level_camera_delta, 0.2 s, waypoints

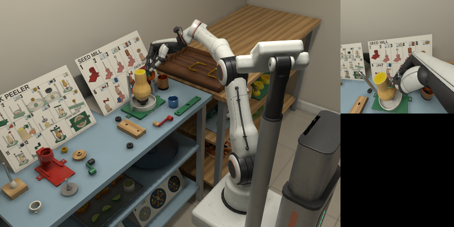R -130 797 1452, -51 72 -47, -68 0 73, 0, tips 23 57 175, 24 73 178, 9 63 96, -14 59 86, -30 57 77. Base. Camera 985, -2 59 80, 100 4 0

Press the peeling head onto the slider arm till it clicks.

R500511499500500500500t505547475i510453472m500500496r500501497l500501497 B500500500
